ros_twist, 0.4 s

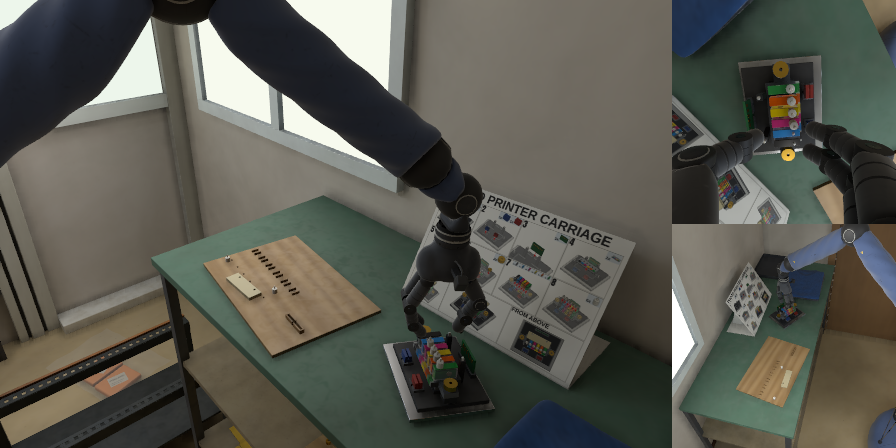R -105 -1074 123, 2 2 -100, 44 90 3, 50, tips 0 -37 176, 15 36 178, -15 35 178. Base. Camera -692 -567 736, 79 -39 -47, -45 -89 -1

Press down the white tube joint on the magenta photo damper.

twist: {linear: {x: -0.006, y: -0.031, z: 0.000}, angular: {x: -0.04, y: 0.04, z: 0.00}}
gripper: {position: 0.050}
thumb: {thumb_x: 0.000, thumb_y: 0.000, thumb_z: 0.000}
index: {index_x: 0.000, index_y: 0.000, index_z: 0.000}
middle: {middle_x: 0.000, middle_y: 0.000, middle_z: 0.000}
cmd_vel: {linear: {x: 0.000, y: 0.000}, angular: {z: 0.000}}
